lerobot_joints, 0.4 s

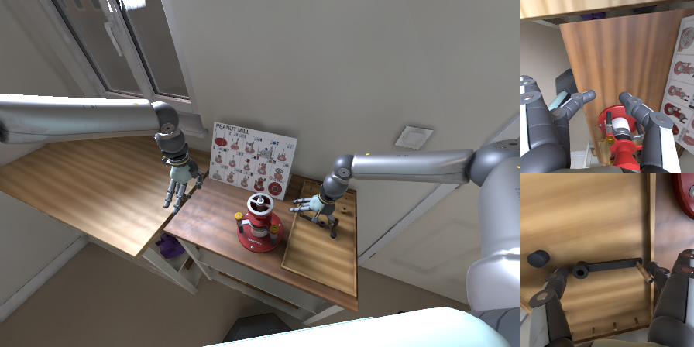R joints 93 52 -121 105 -56 -5 87, 492 -290 33, 5 7 -100, 60 80 9, 120, tips 0 -70 145, 23 101 131, 0 68 147, -23 102 129. L joints 113 27 -125 91 -65 19 -66, 582 187 185, 0 0 -100, 79 -62 0, 34, tips 0 27 145, 23 -101 131, 0 -25 147, -23 -101 130. Torso joints 830. Base. Camera 137 -11 699, 70 -9 -71, -13 -99 0
{"right_j1.pos": 92.7, "right_j2.pos": 52.2, "right_j3.pos": -121.0, "right_j4.pos": 104.5, "right_j5.pos": -56.3, "right_j6.pos": -5.3, "right_j7.pos": 87.0, "right_grip.pos": 95, "right_thumb_x.pos": 0.0, "right_thumb_y.pos": -70.2, "right_thumb_z.pos": 145.1, "right_index_x.pos": 23.0, "right_index_y.pos": 100.7, "right_index_z.pos": 130.9, "right_middle_x.pos": 0.0, "right_middle_y.pos": 67.8, "right_middle_z.pos": 146.6, "right_ring_x.pos": -23.0, "right_ring_y.pos": 102.4, "right_ring_z.pos": 129.1, "left_j1.pos": 112.8, "left_j2.pos": 26.8, "left_j3.pos": -125.1, "left_j4.pos": 91.1, "left_j5.pos": -64.9, "left_j6.pos": 19.5, "left_j7.pos": -65.7, "left_grip.pos": 27, "left_thumb_x.pos": 0.0, "left_thumb_y.pos": 26.8, "left_thumb_z.pos": 144.7, "left_index_x.pos": 23.0, "left_index_y.pos": -100.6, "left_index_z.pos": 131.0, "left_middle_x.pos": 0.0, "left_middle_y.pos": -24.8, "left_middle_z.pos": 146.5, "left_ring_x.pos": -23.0, "left_ring_y.pos": -101.4, "left_ring_z.pos": 130.3, "t1.pos": 830.1, "forward.pos": 0.0, "left.pos": 0.0, "turn_left.pos": 0.0}

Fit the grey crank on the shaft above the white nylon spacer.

{"right_j1.pos": 92.8, "right_j2.pos": 52.2, "right_j3.pos": -121.0, "right_j4.pos": 104.6, "right_j5.pos": -56.3, "right_j6.pos": -5.3, "right_j7.pos": 87.1, "right_grip.pos": 81, "right_thumb_x.pos": 0.0, "right_thumb_y.pos": -59.0, "right_thumb_z.pos": 145.2, "right_index_x.pos": 23.0, "right_index_y.pos": 102.8, "right_index_z.pos": 128.8, "right_middle_x.pos": 0.0, "right_middle_y.pos": 57.7, "right_middle_z.pos": 146.7, "right_ring_x.pos": -23.0, "right_ring_y.pos": 102.0, "right_ring_z.pos": 129.6, "left_j1.pos": 112.8, "left_j2.pos": 26.8, "left_j3.pos": -125.1, "left_j4.pos": 91.1, "left_j5.pos": -65.0, "left_j6.pos": 19.5, "left_j7.pos": -65.7, "left_grip.pos": 27, "left_thumb_x.pos": 0.0, "left_thumb_y.pos": 26.7, "left_thumb_z.pos": 145.0, "left_index_x.pos": 23.0, "left_index_y.pos": -103.0, "left_index_z.pos": 128.7, "left_middle_x.pos": 0.0, "left_middle_y.pos": -24.9, "left_middle_z.pos": 146.5, "left_ring_x.pos": -23.0, "left_ring_y.pos": -103.1, "left_ring_z.pos": 129.5, "t1.pos": 830.0, "forward.pos": -0.1, "left.pos": -0.1, "turn_left.pos": 0.0}
